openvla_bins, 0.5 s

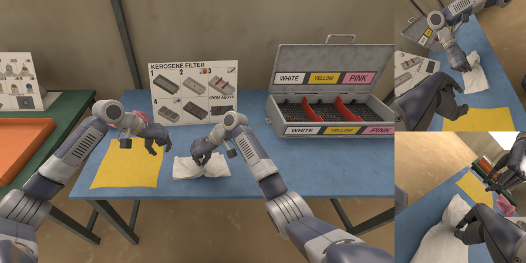R 14 130 717, 0 70 71, -100 6 -6, 0, tips 15 38 125, 17 52 126, 7 45 63, -10 43 56, -22 42 51. L -136 73 653, -1 71 71, -94 25 -25, 18, tips 15 -24 124, 15 -70 126, 6 -44 74, -10 -40 66, -22 -39 59. Base. Head 0 45. Camera 617, 0 -70 -71

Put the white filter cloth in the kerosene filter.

129 110 110 129 128 128 0 128 128 128 128 128 128 128 128 128 128 128 128 128 128 128 128 128 128 128 128 128 45 128 128 128 128 128 128 128 128 128 128 128 128 128 128 128 128 128 128 128 128
